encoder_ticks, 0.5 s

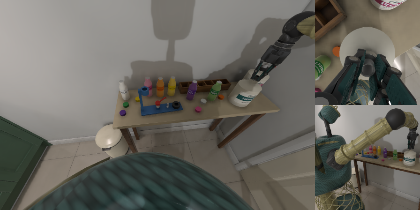R joints 129 30 49 82 -54 -79 51, 845 -203 202, -1 0 -100, -26 -97 0, 19. Torso joints 470. Base. Camera 118 38 536, 58 32 -75, 49 -87 0
3512,2392,2605,2985,1435,1152,2631,19,470,0,0,2048

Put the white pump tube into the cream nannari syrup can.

3512,2393,2604,2985,1435,1153,2631,33,470,0,0,2048
